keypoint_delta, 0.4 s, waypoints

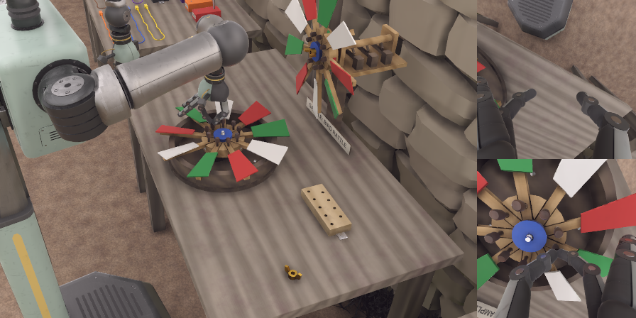R -74 939 1338, -6 100 3, -95 -7 31, 0, tips 0 -7 145, 23 98 133, 0 8 147, -23 102 130. L -353 907 1501, 4 100 -5, -70 6 71, 65, tips 0 42 145, 23 -103 129, 0 -41 146, -23 -102 129. Base. Camera 1049, 0 63 77, 100 -1 0

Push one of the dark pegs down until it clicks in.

R499525499500499500500499500t500525485i500494505m500463475r500490508 L500500500497500503503500496t500500500i500500500m500500500r500500500 B500500500
